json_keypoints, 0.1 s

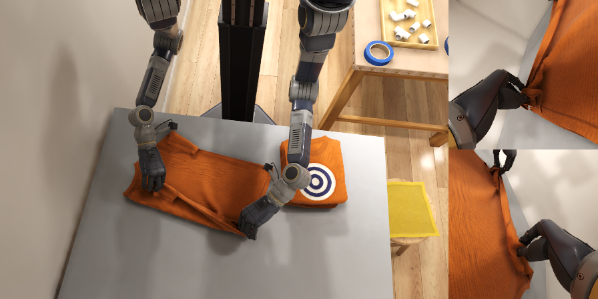R 456 -222 824, 53 -8 -84, 71 59 39, 1, tips 15 38 125, 22 54 127, 7 54 127, -13 47 122, -28 49 110. L 560 98 817, 53 -8 -84, -43 83 -35, 0, tips 17 -48 123, 20 -61 125, 2 -48 124, -12 -51 122, -28 -53 109. Base. Camera 739 56 1890, -38 -6 -92, -13 99 -1
{"right": {"points": [392.6, -212.2, 925.7, 448.7, -228.3, 820.3, 463.6, -215.9, 828.4], "thumb": [15.0, 38.0, 125.1], "index": [21.8, 53.9, 126.6], "middle": [6.7, 54.1, 126.6], "ring": [-12.5, 47.4, 122.1], "little": [-28.0, 49.3, 109.6]}, "left": {"points": [495.8, 107.4, 918.7, 555.3, 106.0, 814.0, 563.8, 89.4, 821.0], "thumb": [16.9, -47.7, 123.4], "index": [20.3, -61.3, 124.7], "middle": [2.2, -47.7, 123.9], "ring": [-12.4, -50.9, 121.7], "little": [-28.0, -52.7, 109.5]}, "base": [0.0, 0.0, 0.000]}

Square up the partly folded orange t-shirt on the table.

{"right": {"points": [400.7, -213.8, 935.7, 456.0, -229.1, 829.8, 470.3, -217.3, 837.5], "thumb": [21.7, 84.5, 96.6], "index": [18.7, 25.1, 111.4], "middle": [4.9, 38.6, 118.3], "ring": [-12.5, 47.7, 122.0], "little": [-27.5, 49.7, 109.5]}, "left": {"points": [500.4, 107.1, 923.2, 557.7, 106.4, 817.2, 566.5, 89.5, 824.1], "thumb": [22.0, -86.7, 97.1], "index": [20.0, -40.0, 116.0], "middle": [5.3, -38.4, 118.2], "ring": [-12.4, -51.4, 121.8], "little": [-27.9, -53.3, 109.5]}, "base": [-0.1, -0.1, 0.000]}
